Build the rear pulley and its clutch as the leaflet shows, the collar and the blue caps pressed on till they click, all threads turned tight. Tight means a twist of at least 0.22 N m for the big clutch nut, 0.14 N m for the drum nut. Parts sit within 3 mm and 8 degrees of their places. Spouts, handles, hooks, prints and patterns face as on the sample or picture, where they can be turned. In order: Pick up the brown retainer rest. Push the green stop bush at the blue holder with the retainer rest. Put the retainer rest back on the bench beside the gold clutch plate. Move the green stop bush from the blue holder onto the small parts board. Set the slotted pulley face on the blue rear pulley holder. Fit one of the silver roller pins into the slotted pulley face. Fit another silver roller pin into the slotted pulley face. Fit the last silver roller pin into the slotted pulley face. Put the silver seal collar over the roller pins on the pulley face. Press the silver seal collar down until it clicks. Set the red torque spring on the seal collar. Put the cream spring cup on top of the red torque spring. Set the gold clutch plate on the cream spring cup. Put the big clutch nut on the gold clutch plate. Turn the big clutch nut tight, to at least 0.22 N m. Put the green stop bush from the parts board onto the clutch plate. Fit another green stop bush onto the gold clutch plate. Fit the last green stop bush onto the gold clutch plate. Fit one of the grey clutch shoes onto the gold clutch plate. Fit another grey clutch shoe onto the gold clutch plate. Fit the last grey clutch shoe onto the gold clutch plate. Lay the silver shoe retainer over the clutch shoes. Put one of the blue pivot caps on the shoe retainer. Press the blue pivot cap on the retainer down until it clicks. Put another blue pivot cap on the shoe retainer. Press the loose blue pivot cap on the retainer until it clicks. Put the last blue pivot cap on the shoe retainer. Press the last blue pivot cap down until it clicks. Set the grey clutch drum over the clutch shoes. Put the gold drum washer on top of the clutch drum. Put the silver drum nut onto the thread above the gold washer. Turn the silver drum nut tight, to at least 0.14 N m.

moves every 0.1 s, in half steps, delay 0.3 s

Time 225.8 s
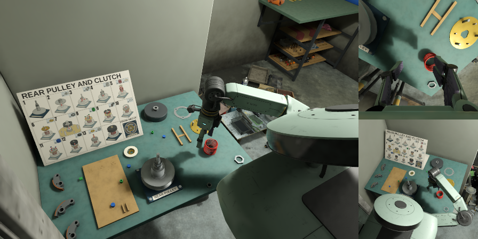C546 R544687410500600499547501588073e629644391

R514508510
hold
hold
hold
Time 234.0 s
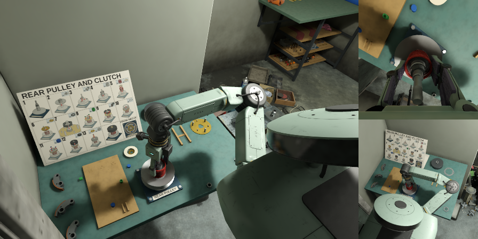C546 R494691376500600500547500588058e574639417

hold
hold
hold
hold
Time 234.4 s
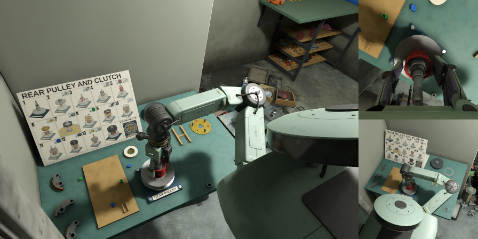C546 R494691376501600500547500588071e574639417

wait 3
R500486500
R500470500
R500446500
R500426500
R500418500e495472488
R497420503
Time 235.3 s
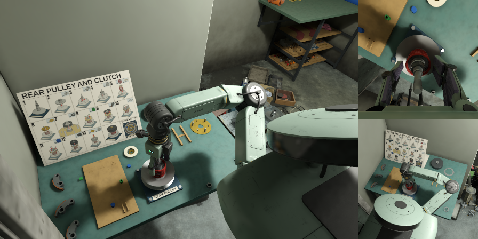C546 R494684376500600500547500588071e574636416

R485448514
R473482527
R458526542
R446556553
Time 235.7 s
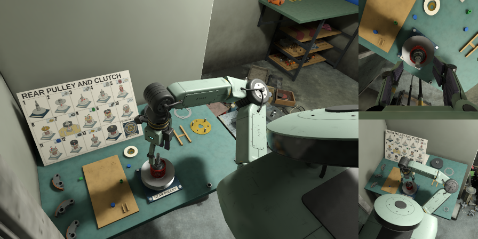C546 R493669377500600500547500588070e572630413

R441568557
R440572559
R440574559501502502500
R443572558
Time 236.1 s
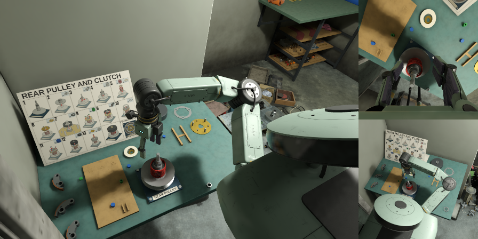C546 R482678388501600499547500588070e566635416

R443568556
R446566553
R461548538
R475532526
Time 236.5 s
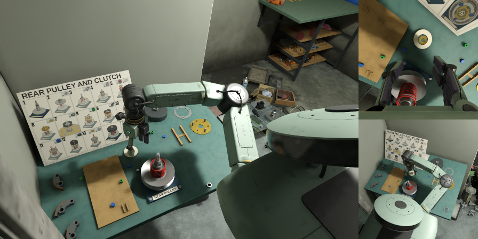C546 R469694400501600499547500588070e557643419

R486514512
R495504503
R500500500
R502500501502500501500
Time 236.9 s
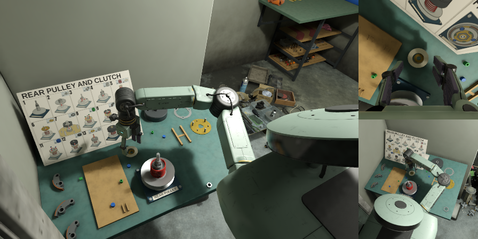C546 R463701406501600499547500588070e552647419

R500500500
hold
hold
hold
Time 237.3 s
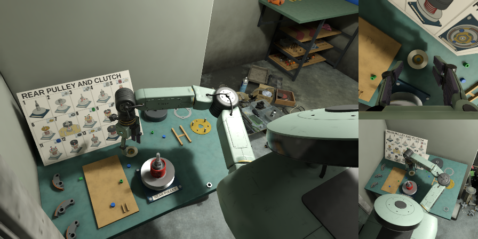C546 R463701406500600500547500588070e552647419

R500508500
R500516500
R501526498
R499530498
R498522499
R500512500
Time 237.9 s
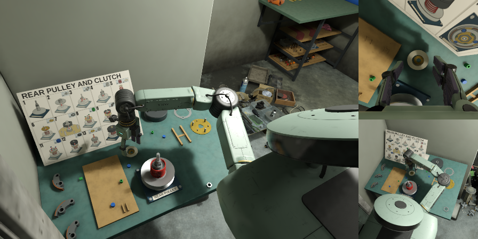C546 R463703406500600500547500588070e552649420

hold
R500502500
R500500500500500500484
hold
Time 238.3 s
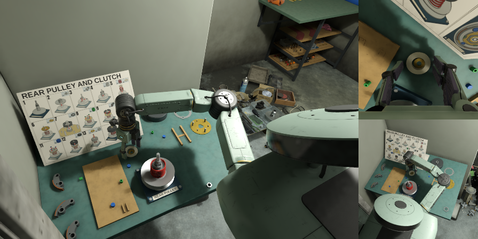C546 R463708406500600500547500588071e552650420

R500500500
hold
hold
hold
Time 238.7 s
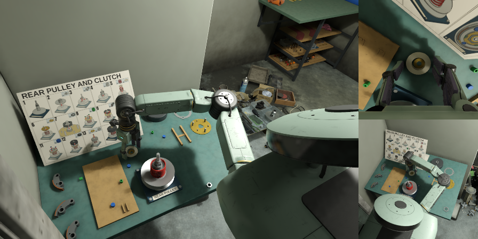C546 R463708406500600500547500588063e552650420

hold
R500500500500500500496
hold
hold
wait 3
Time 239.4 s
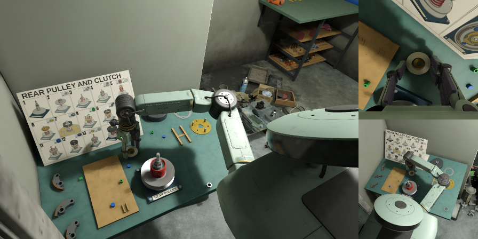C546 R463708406500600500547500588057e552650420

R500500500
hold
hold
hold
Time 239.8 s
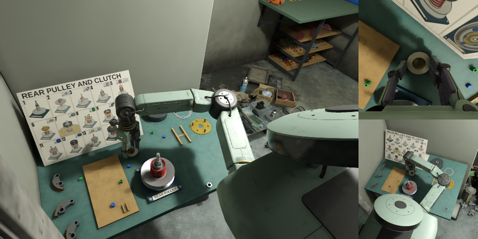C546 R463707406500600501547499588054e552650420

R500502500500500500518
hold
hold
hold
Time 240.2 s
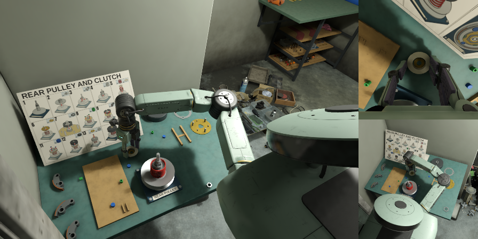C546 R463707406500600501547499588054e552650420

hold
hold
hold
hold
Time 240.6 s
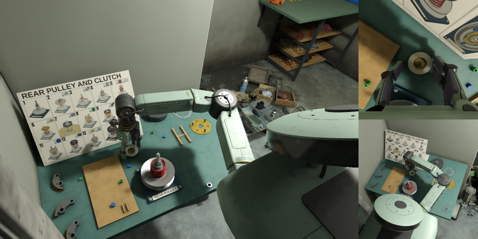C546 R463707406500600501547499588072e552650420

R500494500500498500500
R500486500500496500500
R500478500500492500500
R500474500500490500500
R500478500500490500500
R500484500500492500500
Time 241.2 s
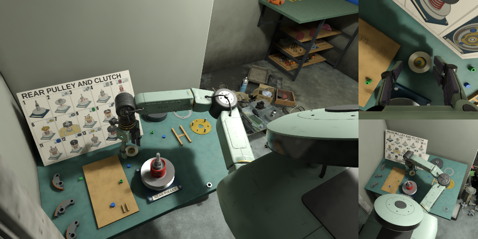C546 R463705406500600500544500590072e552649420

hold
hold
hold
hold
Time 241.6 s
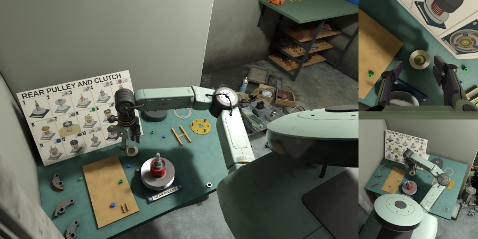C546 R463701406500600500539500592072e552647419

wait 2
R500508500
R501516502
R503526505
R503530505498498501500
R501524502
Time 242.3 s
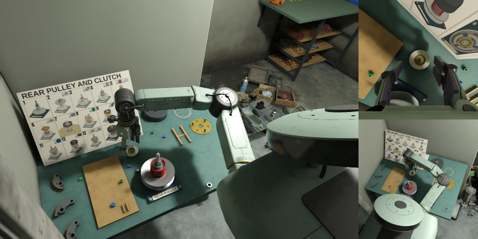C546 R463702406500600500539500592072e552648419

R502514501500500500500
hold
R500500500
R499500502500500500483
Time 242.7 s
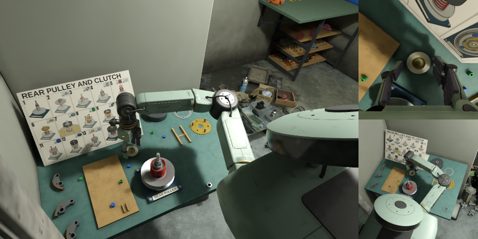C546 R463708407500600499539501592072e553651420

hold
R500500500
hold
hold
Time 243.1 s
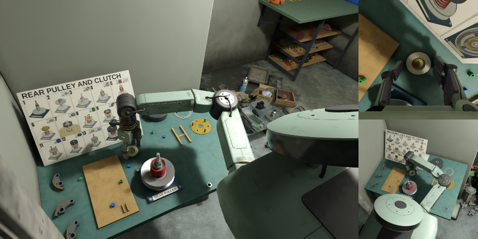C546 R463708407500600500539500592070e553651420

hold
hold
R500500500500500500495
hold
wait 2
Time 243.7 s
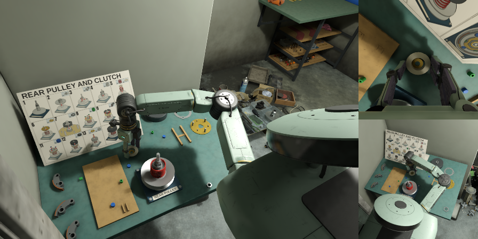C546 R463708407500600500539500592058e553651420

hold
R502490499
R506476494
R515456484500502500500
R525440474
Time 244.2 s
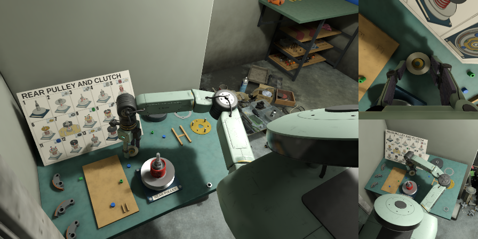C546 R464707407500600500539500592058e553650420

R536426463500502500500
R545422457500504500500
R545420455498504499500
R546418453499504498500
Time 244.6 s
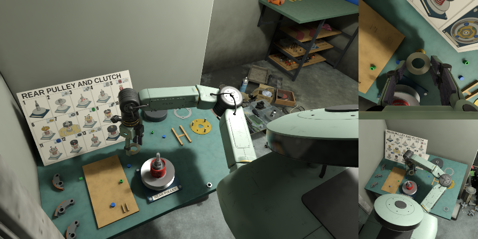C546 R470692400499600500540500591058e558643419

R546418453499504498500
R546420453
R548428452498504499500e526470485
R549438448498504499500
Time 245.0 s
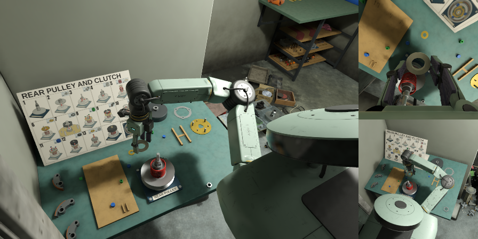C546 R479677391499600501543500590058e565633415

R549462450499504498500
R545492455499504498500
R531526468
R515552484
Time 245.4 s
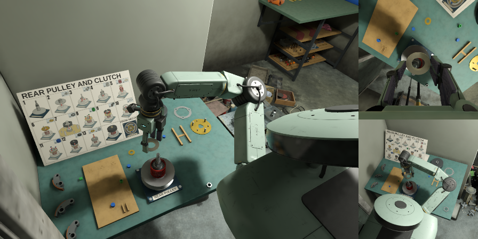C546 R490664380499600500546500589058e571627412

R504562495
R500562500
R500548500
R500530500
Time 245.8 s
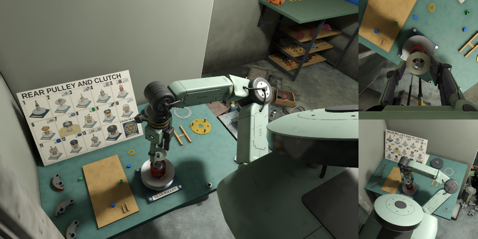C546 R494673376500600500546500589058e575630413

R500514500
hold
hold
hold
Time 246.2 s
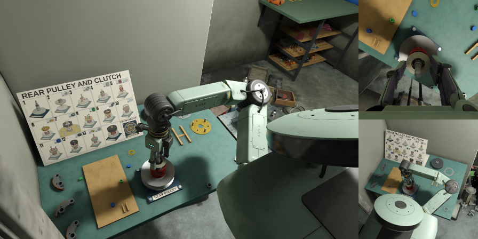C546 R494681376500600500546500589058e575633414

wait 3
R500502500500502500500
R500504500
R500508500
R500510500
R500512500
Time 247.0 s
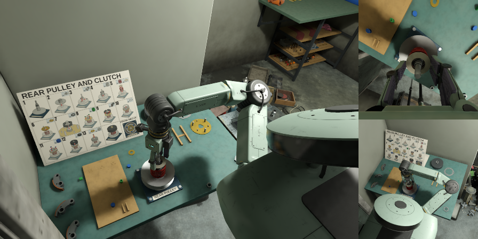C546 R494681376500600500547500588058e575633414

R500512500
R500510500
R498508499502500501500
R500506500
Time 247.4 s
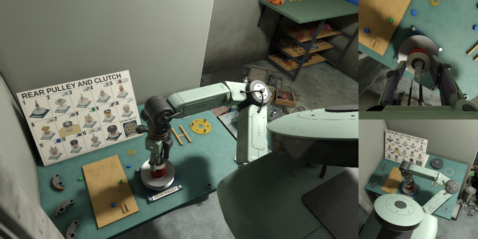C546 R494683376500600500547500588058e575634415

hold
hold
hold
R500500500500500500512
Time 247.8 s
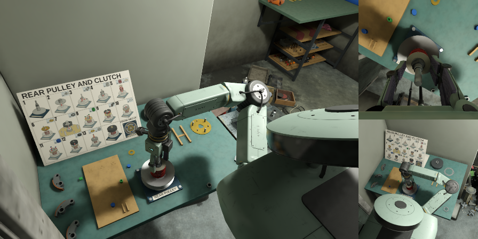C546 R494685376500600500547500588058e575634415

hold
hold
hold
hold
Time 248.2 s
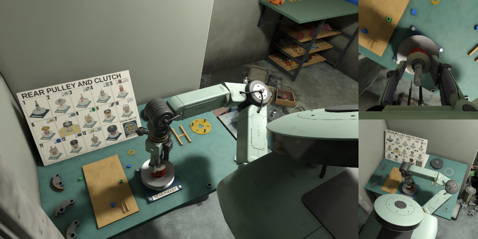C546 R494685376500600500547500588062e575634415

hold
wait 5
R498488499
R498472499
R500450500
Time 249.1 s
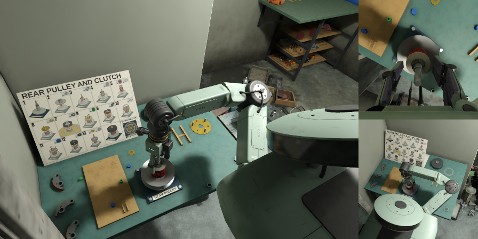C546 R494685376500600500547500588070e575634415

R501432502
R506428508e501480490
R513436521500500500540e508490494
R527460542
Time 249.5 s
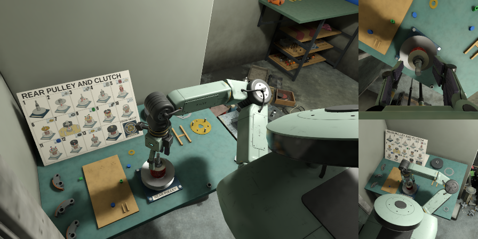C546 R494674376500600500547500588070e575630413

R539488562
R548510575
R552526583
R553538581501500498500e574522485
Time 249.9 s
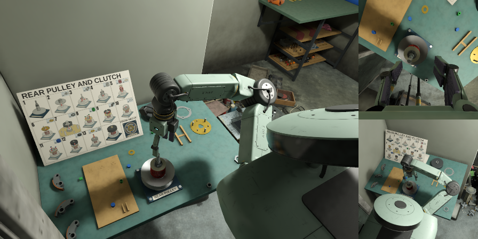C546 R501666387499600500547500588086e582631412

R551542578e571518480
R551544578e565516478
R551546580e562512475
R553546581e552522480
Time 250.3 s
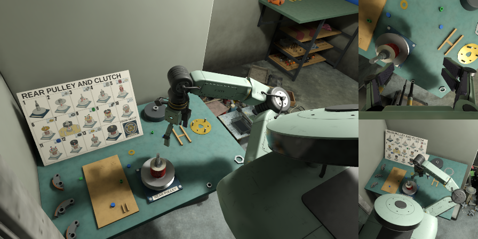C546 R511673402500600500547500588110e597638410

R551544578e546518481
R551546580e543504476
R551544578e535512481
R549544578
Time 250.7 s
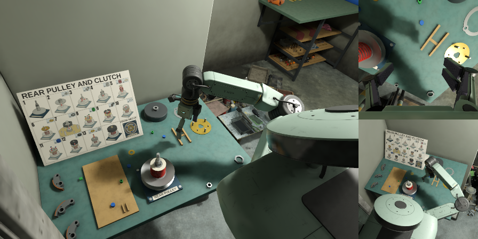C546 R523683420500600500547500588110e609643406

R549546578
R548544575
R545538570
R532528552
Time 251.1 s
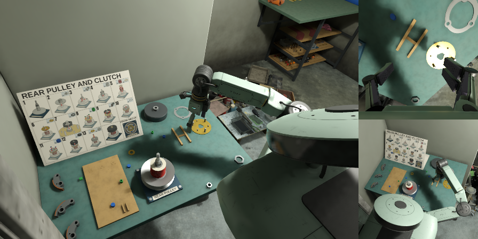C546 R534693438500600500547500588110e616648403

R519518533
R508508515
hold
R498500499500500500500
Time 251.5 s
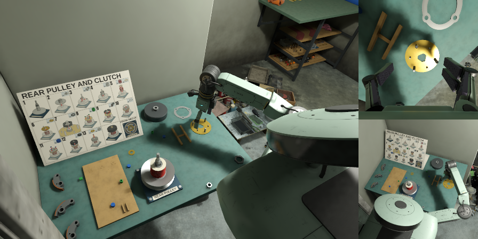C546 R542699449500600500547500588110e618652403

hold
R500500500
hold
hold
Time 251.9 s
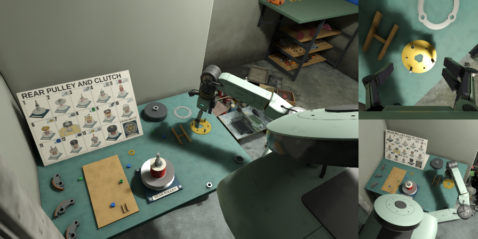C546 R542700450500600500547500588110e618652403

hold
R500508500
R500518500
R499532502
R501542502
R501542502
R499538502
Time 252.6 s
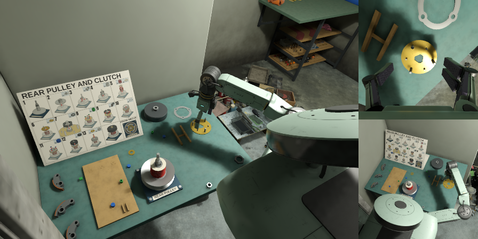C546 R542702450500600500547500588110e618654403

R500526500
R500518500
R500508500
hold
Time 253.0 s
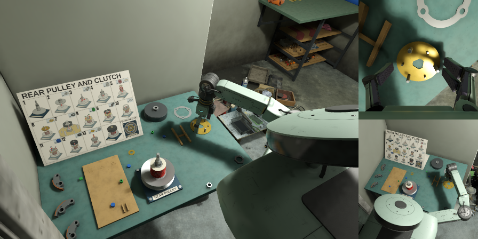C546 R542711451500600500547500588110e619658403

R500500500
R500500500500500500489
hold
hold
hold
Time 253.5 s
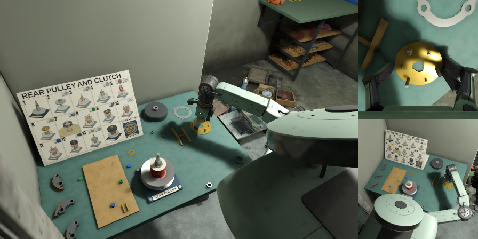C546 R542713450500600500547500588110e619658403

hold
hold
R500506500500500500494
hold
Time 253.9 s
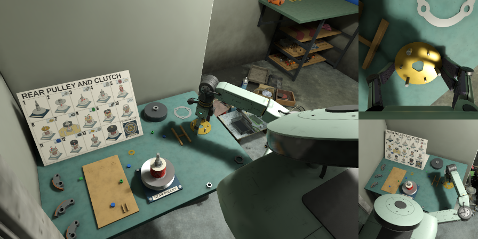C546 R542712450500600500547500588103e619658403

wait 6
R499496498
R494486492
R484468476
R473452458
R463444443
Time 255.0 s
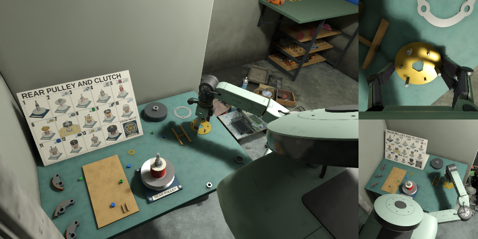C546 R542712450500600500547500588103e619658403

R456444432498498499500
R453444427
R453446427
R451444427
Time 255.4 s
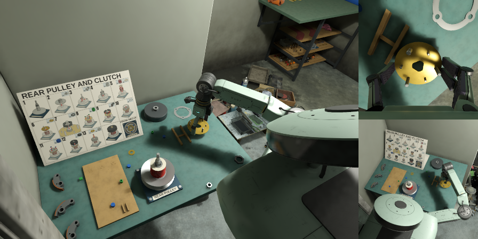C546 R535701440500600501547499588103e617651404

R453446429
R451446427500498500500
R451446427
R453446427
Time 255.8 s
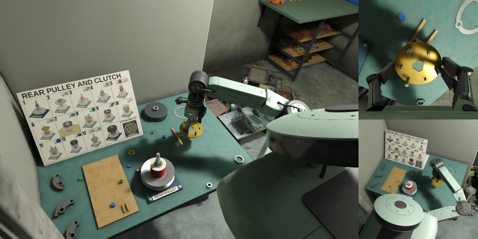C546 R525690424500600500547499588103e611642405

R453444427
R451446427498498501500
R449450426e445466508
R448458423e433488521
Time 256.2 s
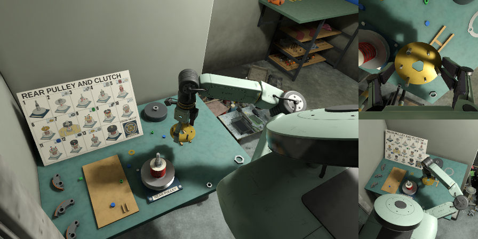C546 R514678407501600501546499589103e602632405

R450468424e428494522
R451482422e419504525
R453496427500498500500e425500519
R465520445
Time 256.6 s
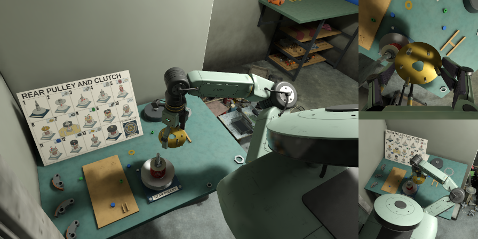C546 R503668391500600501545499589103e588627409

R479538466e466520517
R490552486e477550528
R497558497e489548524
R500546500e501526511
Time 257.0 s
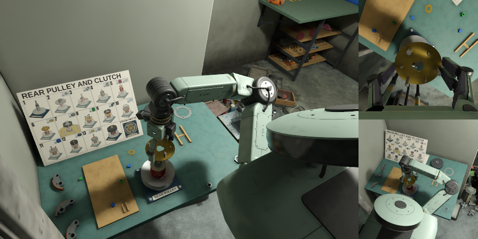C546 R494671376501600501544499590103e575628412

R502526501
R500512500
R500502500
hold
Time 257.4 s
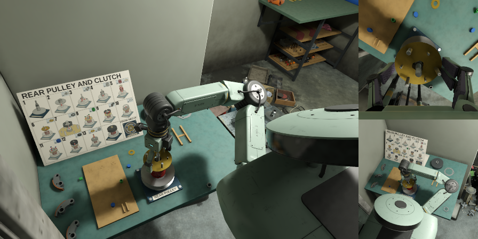C546 R494681376500600500544499590103e573635416

hold
hold
hold
hold
hold
